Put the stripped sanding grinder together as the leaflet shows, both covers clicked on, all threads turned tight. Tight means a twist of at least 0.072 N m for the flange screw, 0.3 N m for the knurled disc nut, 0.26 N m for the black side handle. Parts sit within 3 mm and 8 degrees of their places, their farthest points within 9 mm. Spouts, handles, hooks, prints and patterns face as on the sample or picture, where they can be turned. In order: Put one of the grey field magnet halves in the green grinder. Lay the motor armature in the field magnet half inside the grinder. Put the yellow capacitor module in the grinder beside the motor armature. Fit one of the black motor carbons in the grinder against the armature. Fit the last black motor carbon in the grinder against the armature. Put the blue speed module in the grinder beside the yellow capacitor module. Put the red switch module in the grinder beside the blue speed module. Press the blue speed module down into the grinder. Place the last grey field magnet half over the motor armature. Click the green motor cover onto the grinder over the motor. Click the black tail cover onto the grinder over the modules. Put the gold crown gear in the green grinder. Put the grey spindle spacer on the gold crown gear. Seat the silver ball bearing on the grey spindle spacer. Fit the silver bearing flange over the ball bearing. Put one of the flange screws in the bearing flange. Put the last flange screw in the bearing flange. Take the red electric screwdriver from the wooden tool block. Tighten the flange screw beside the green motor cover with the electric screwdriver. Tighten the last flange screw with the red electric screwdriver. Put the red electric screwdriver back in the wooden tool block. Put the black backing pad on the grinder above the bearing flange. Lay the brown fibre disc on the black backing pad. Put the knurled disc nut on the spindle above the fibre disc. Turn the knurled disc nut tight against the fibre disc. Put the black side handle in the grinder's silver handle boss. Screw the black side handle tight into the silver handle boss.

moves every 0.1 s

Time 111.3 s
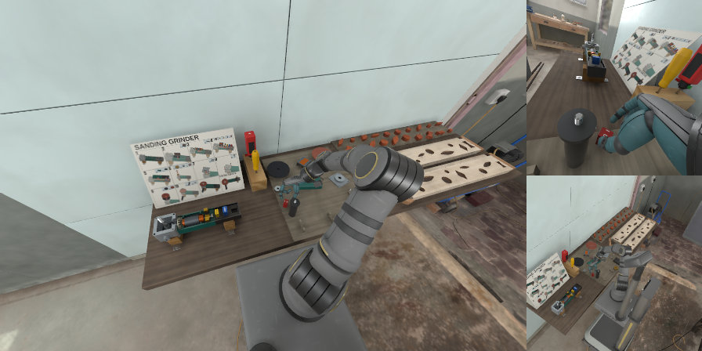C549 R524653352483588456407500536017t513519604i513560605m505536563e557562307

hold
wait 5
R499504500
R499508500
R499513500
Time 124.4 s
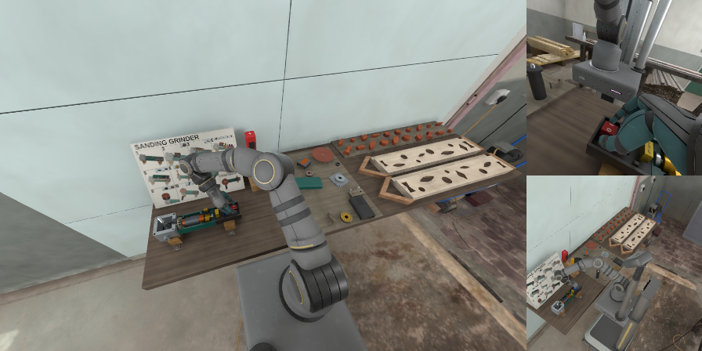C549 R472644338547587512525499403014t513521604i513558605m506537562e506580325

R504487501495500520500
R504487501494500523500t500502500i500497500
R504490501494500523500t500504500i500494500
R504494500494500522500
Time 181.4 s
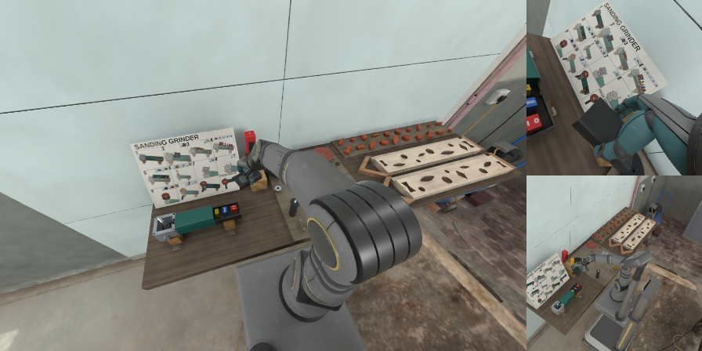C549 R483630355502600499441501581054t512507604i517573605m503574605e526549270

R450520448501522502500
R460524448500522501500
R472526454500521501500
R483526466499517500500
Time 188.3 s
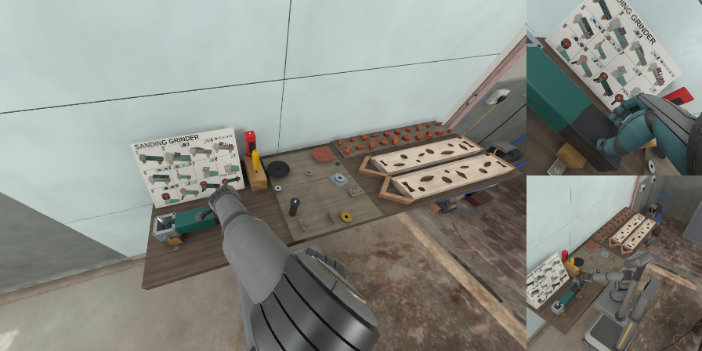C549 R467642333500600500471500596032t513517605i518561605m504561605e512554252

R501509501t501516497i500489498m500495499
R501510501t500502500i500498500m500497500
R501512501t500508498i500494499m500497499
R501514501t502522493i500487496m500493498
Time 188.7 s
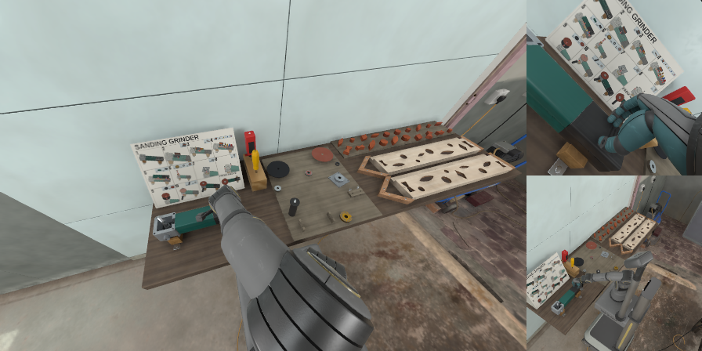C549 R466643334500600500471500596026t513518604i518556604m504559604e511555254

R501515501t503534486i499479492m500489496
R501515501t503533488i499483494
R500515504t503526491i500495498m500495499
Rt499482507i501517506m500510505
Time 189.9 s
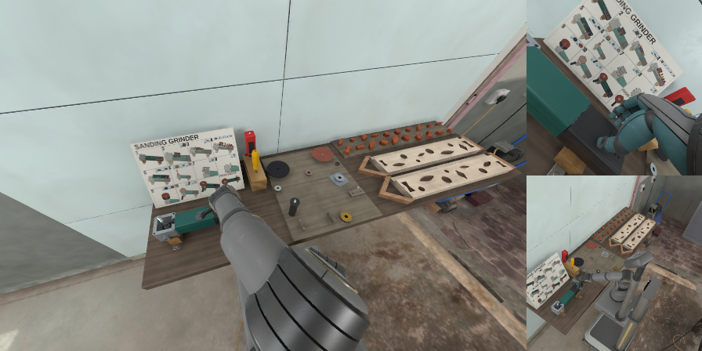C549 R466643335499600501471499596038t514514605i518568606m503561606e511554254

Ri500505500
Rt500490499i500492499
Rt499498499i500495499m500515501
R501497502i500505499m500526499
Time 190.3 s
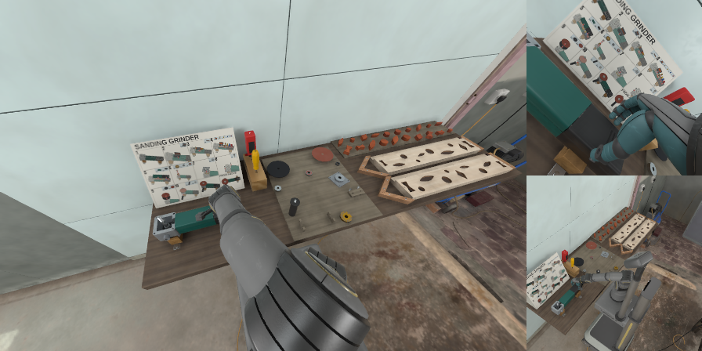C549 R466643335499600501471498596051t514501605i518565606m503565606e511555254

R502487503499499500500t499505500i500507500m500526499
R514480513499498500500t499503500i500508500m500513498
R531478524499496500500m500494499
R549483532499495500500i500502500m500488500
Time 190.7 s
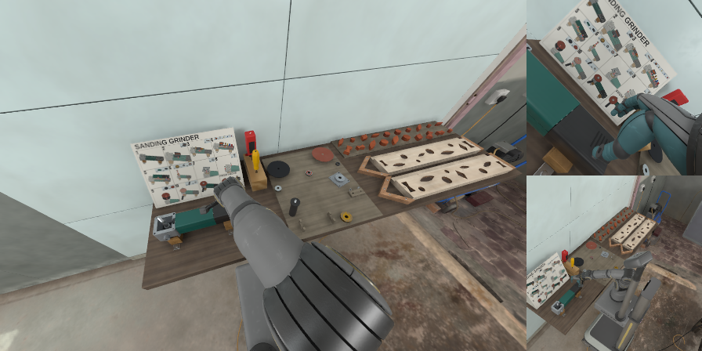C549 R471638339499600501468499595061t513504605i518574605m503581605e515553254

R563490534499494500500
R572495529500495499500
R577497522500496499500
R579498517500496499500m500499500
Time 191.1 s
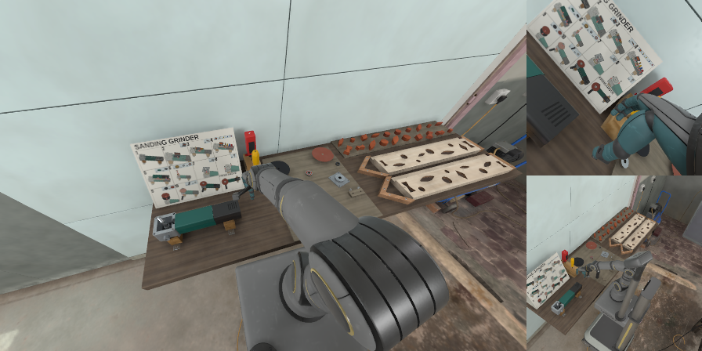C549 R491635347499600500463500593058t513504605i518574606m503575605e526550260

R580498513
R581500509500496500500
R581502506
R581506504500496499500e514500503
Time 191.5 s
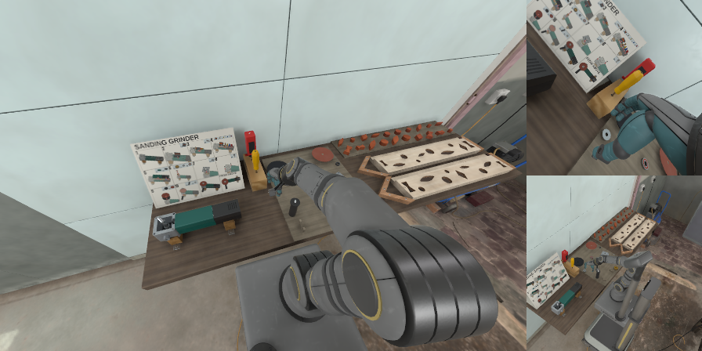C549 R515635350499600500460500591057t513504605i518574606m503574605e534550259

R581508502e509499509
R581512501500497499500
R580515499500497499500
R578518496500496499500
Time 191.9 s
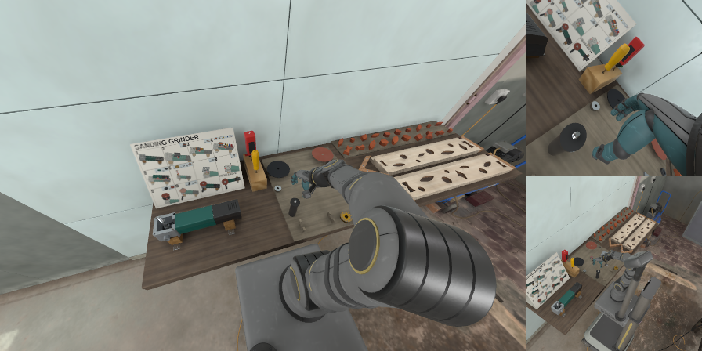C549 R539639350499600499457500590057t513504605i518574606m503574605e537549263

R578521494
R576523491500496499500
R575526488500496498500
R573528484500496498500
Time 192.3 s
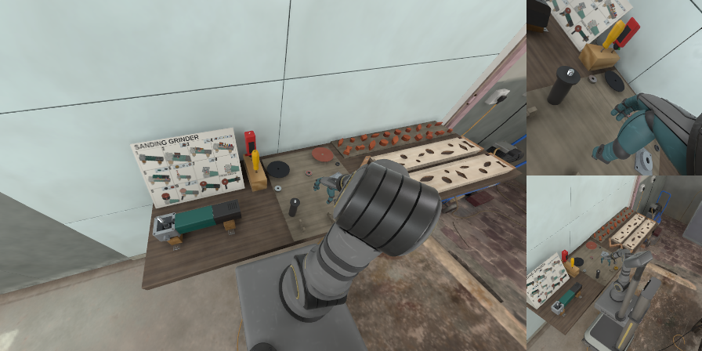C549 R561646347499600499453500588057t513504605i518574606m503574605e537549278

R571530479501496498500
R564531475501495499500
R556532471500495499500
R541531473500495499500
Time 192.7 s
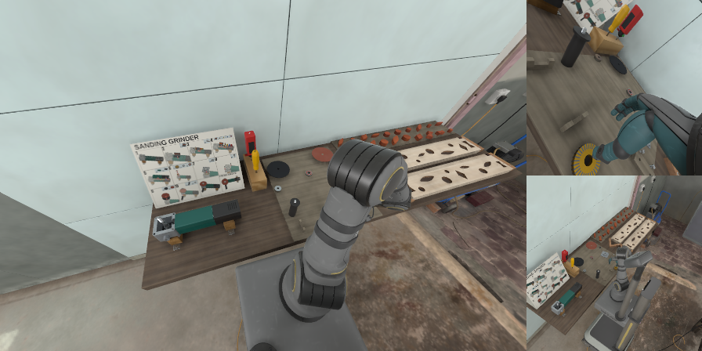C549 R581655339500600499449500586057t513504605i518574606m503574605e541555297

R527528479
R515521487
R507513493500499500500
hold
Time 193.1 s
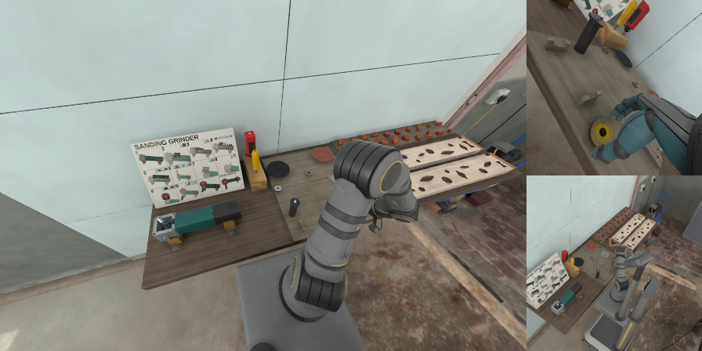C549 R586662335500600500447500585057t513504605i518574606m503574605e547560304

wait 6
R499500501
hold
hold
R499503501
R498506501
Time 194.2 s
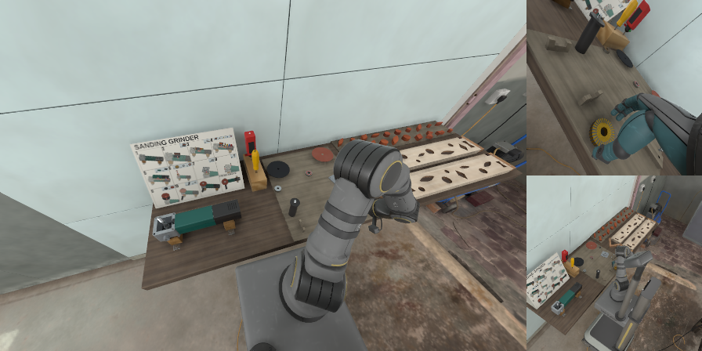C549 R586662335500600500447500585057t513504605i518574606m503574605e547561305

R499510501
R499512501
R500510501
R500507501
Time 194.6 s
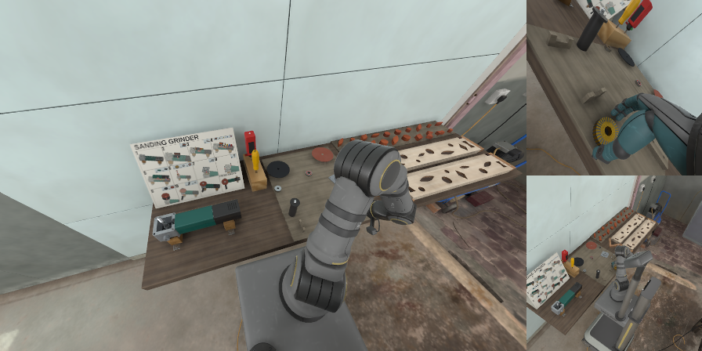C549 R586665335500600500447500585057t513504605i518574606m503574605e549562306

R500504501
hold
hold
Rt500502500i500498500m500497500
Rt500505500i500496500m500495500
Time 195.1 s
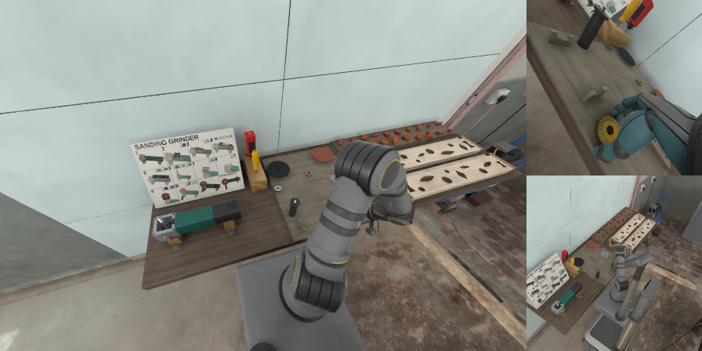C549 R586666335500600500447500585056t513505605i518573606m503573605e549563307

Ri500496500
Rt500504500i500496500m500495500
Rt500504500i500495500m500495500
Rt500504500i500495500m500495500
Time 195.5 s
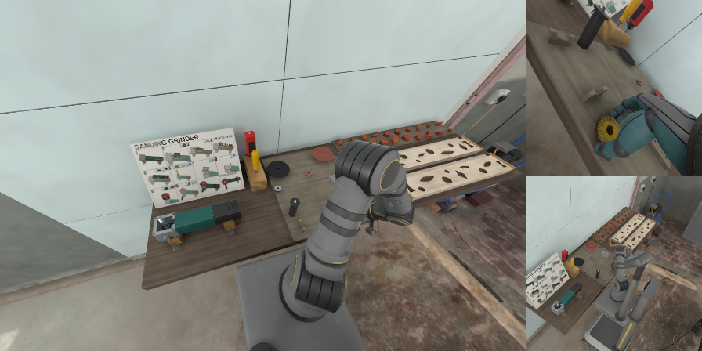C549 R586666335500600500447500585045t513510605i518568606m503568605e549563307

Rt500504500i500495500m500495500
Rt500504500i500495500m500495500
Rt500499500i500495500m500499500
Rt500504500i500497500m500499500
Rt501511499i499495499m500497499
Rt501518497i499491498m500495499
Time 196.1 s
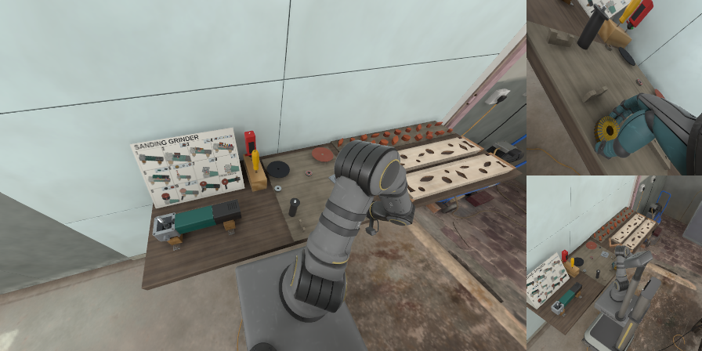C549 R586666335500600500447500585040t513512605i518564606m503565605e549563307

Ri499490498
Rt501518497i500488498m500493499
Rt501517497
hold
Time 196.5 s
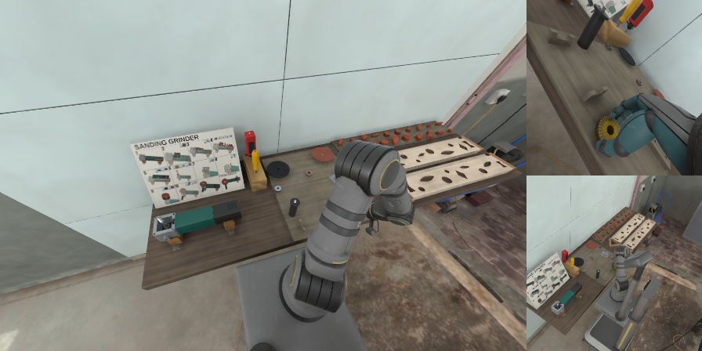C549 R586666335500600500447500585038t513513605i518564605m503564605e549563307

hold
R497492505500499500500
R492484511500497500500
R480479525500495500500
R466479537499494500500
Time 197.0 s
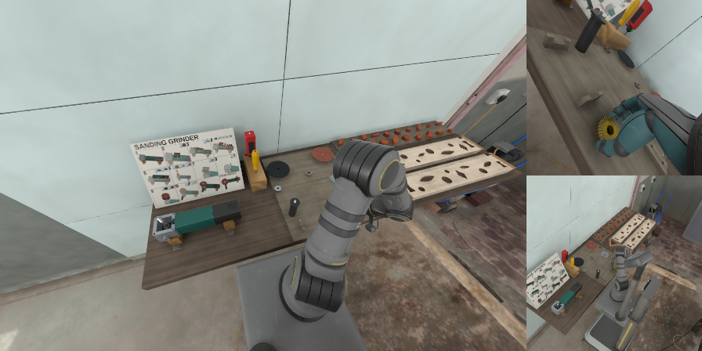C549 R584663337500600500445500583038t513513605i518564605m503564606e547561305

R452481543499493500500
R441482543500493500500
R433483537500493500500
R429484531501494500500
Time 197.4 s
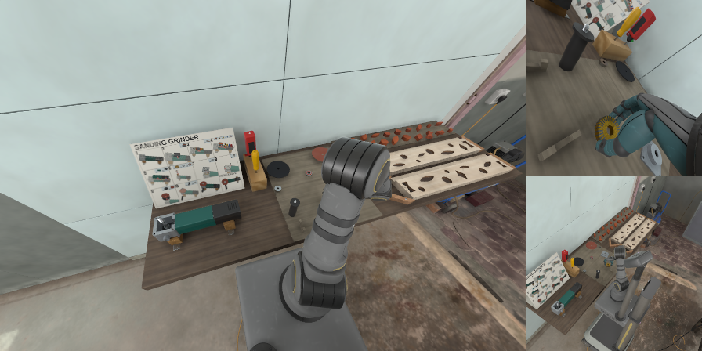C549 R568658350500600499439501579038t513513605i518564605m503564606e539557301

R425485524500494500500
R424486519500495500500
R423486514500495500500
R422486510500495501500
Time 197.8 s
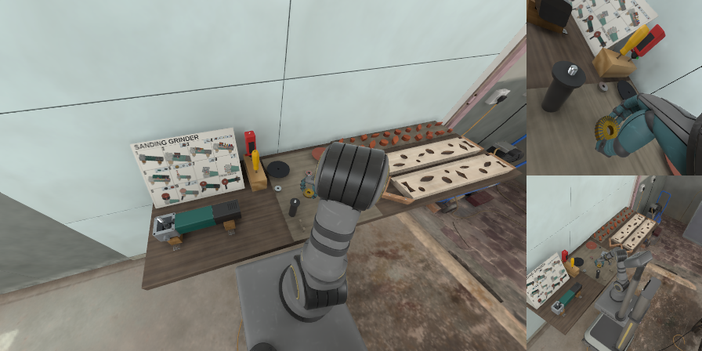C549 R546653357501600499435501576038t513513605i518564605m503564606e533553292

R422485506501495501500
R421485503501495501500
R421485500500495500500
R422485498500496500500
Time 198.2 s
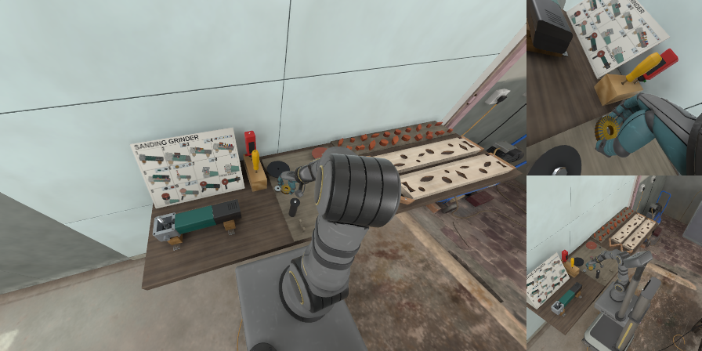C549 R522649358501600499431501572038t513513605i518564605m503564606e531550284

R422485496500496500500
R422485495500496501500
R422485493500496501500
R422485492500496501500
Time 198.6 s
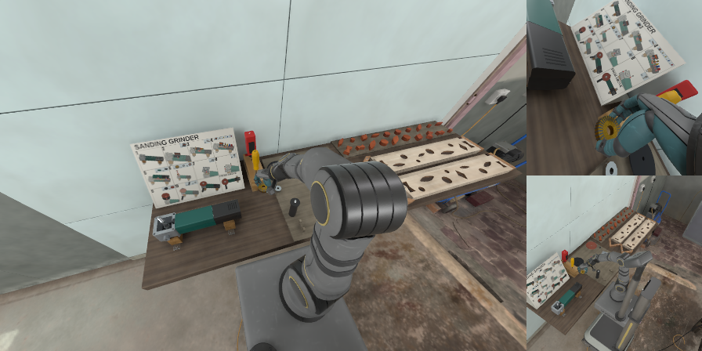C549 R498645357501600499428501569038t513513605i518564605m503564606e529550281

R422485491501496501500
R422485489500495501500
R422485487500495501500t500517497i499489498m501493498
R423485485500495501500
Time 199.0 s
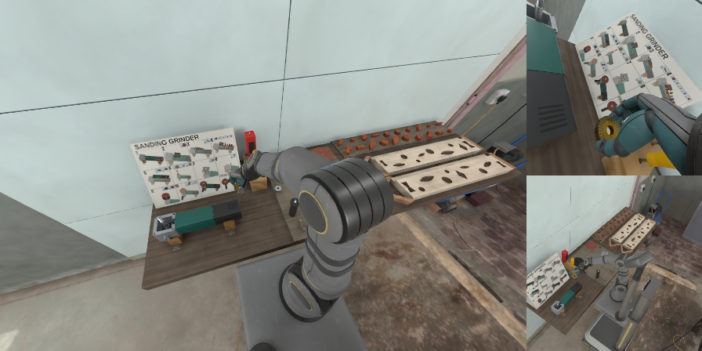C549 R475641354501600499424501565038t513513605i518564605m503564606e525550281

R424484483500496501500
R424484480500496501500
R425484476500496501500
R427485473500495500500e471507498
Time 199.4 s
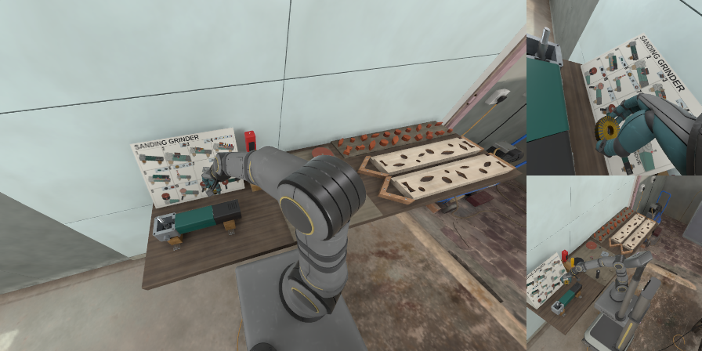C549 R452636348501600499421501562038t513513605i518564605m504564606e519551283

R429485469500495500500
R431484464500495501500
R435484458500495501500
R440484453500494501500
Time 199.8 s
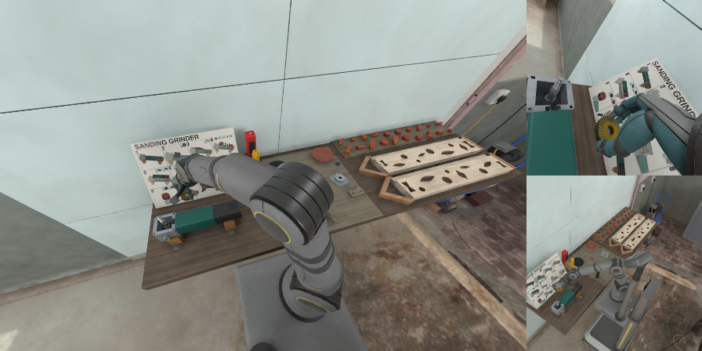C549 R430632338501600499418501558038t513513605i518564605m504564606e510553281

R449487449500493501500
R460491449500493500500
R472499457500494501500
R484506468500495500500
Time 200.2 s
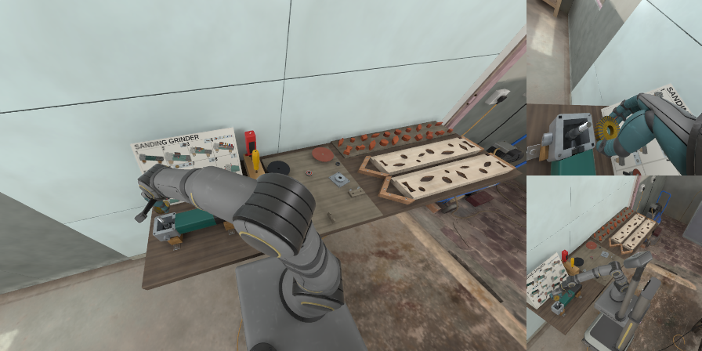C549 R416629323501600499414501552038t513513605i518564605m504564606e505555278

R492507481
R498505491500498500500
hold
hold
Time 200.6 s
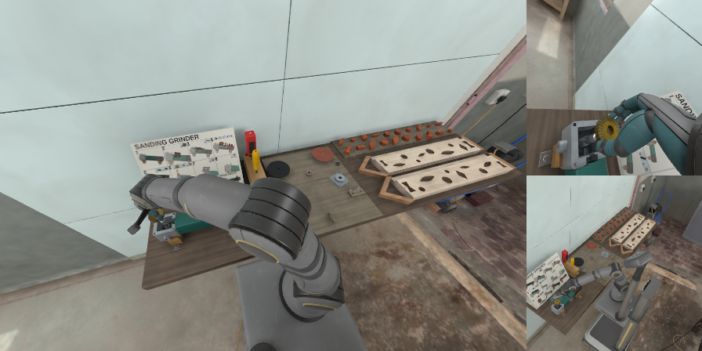C549 R414631318501600500413501549038t512513605i518564605m504564606e504555277

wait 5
R502498501
hold
hold
hold
hold
R502502501501500500500
R502506501
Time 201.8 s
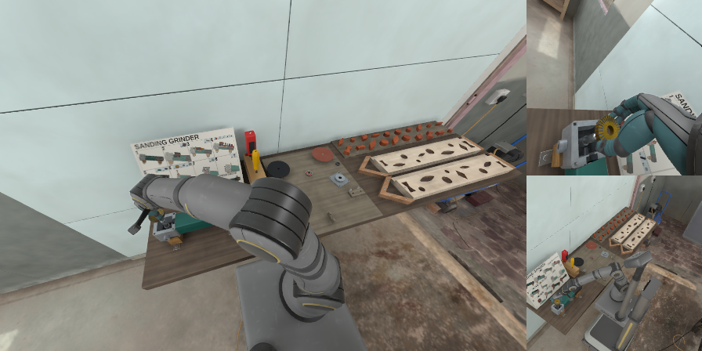C549 R414631318501600500413501549038t512513605i518564605m504564606e504555277

R502511500
R502515500501500500500
R502517500
R501517501
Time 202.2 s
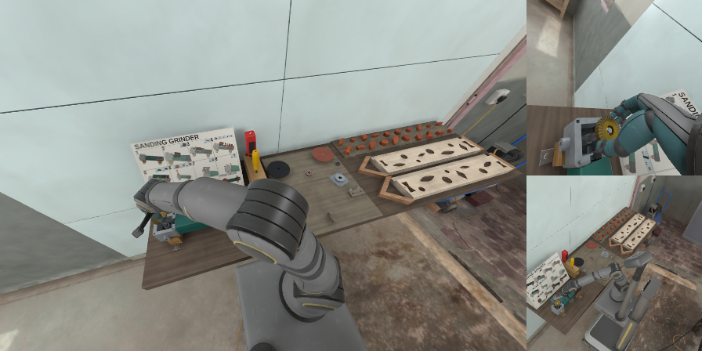C549 R414635318501600501413500549038t512513605i518564605m504564606e503556277

R501516501
R501515501
R501514501
R501513501
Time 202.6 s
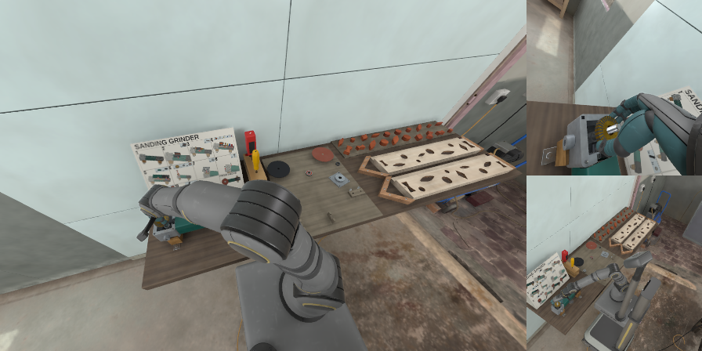C549 R414640318501600501413500549038t512513605i518564605m504564606e501557277

R501511501
R501509501
hold
hold
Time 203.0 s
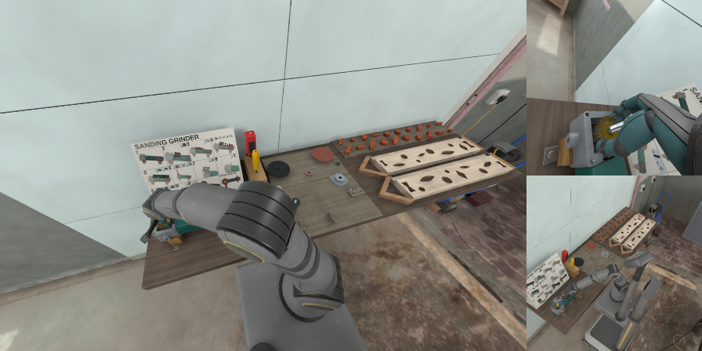C549 R414644318501600501413500549038t513513605i518564605m504564606e500557277

R501501501
hold
hold
hold
Rt501513498i499492499m500494499
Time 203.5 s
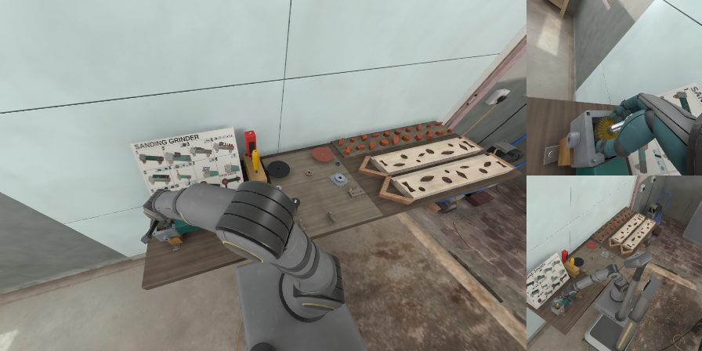C549 R414644318501600501413500549038t513513605i518564605m504564606e500558278

Rt500504500i500497500m500498500
Rt500499500i500501500m500501500
Rt500499500i500501500m500501500
Rt500499500i500502500m500502500
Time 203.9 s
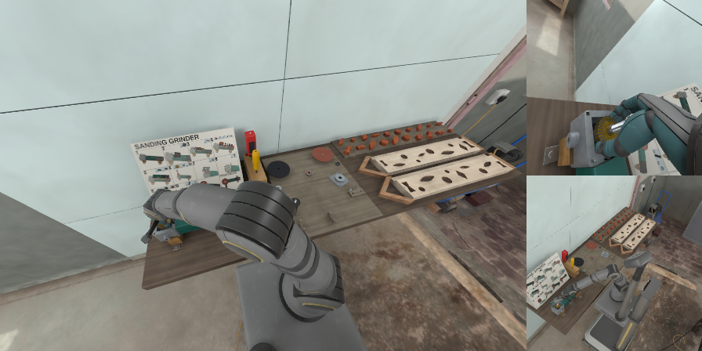C549 R414644318501600501413500549042t513511605i518565606m504566606e500558277

Rt500498500i500502500m500503500
R501500500t500495500i500506500m500506500
Rt500496500
hold
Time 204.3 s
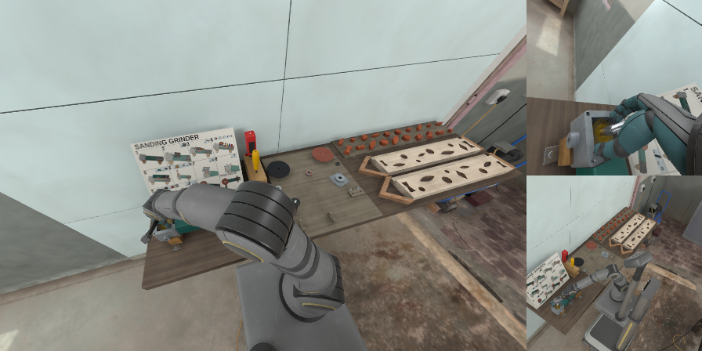C549 R414644318501600501413500549050t513508605i518570606m503570606e500558277

hold
hold
Rm500501500
Rm500501499
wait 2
R501489501t500502500i500498500m500497500
R501477502500501500500t500507500i500493500m500491501
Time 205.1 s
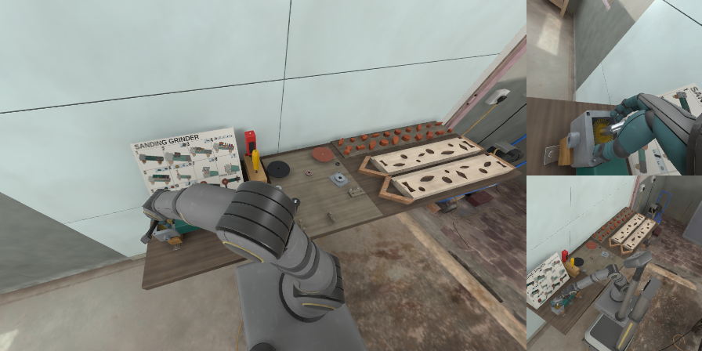C549 R414643318501600501413500549050t513507605i518570606m503571605e500558277

R502459506500504500500t500501500i499500500m500500501
R506446511500508500500t500507500i500496500m500498500
R514442524500513500500t500503500i500496500m500496500
R524446535500516500500t500504500
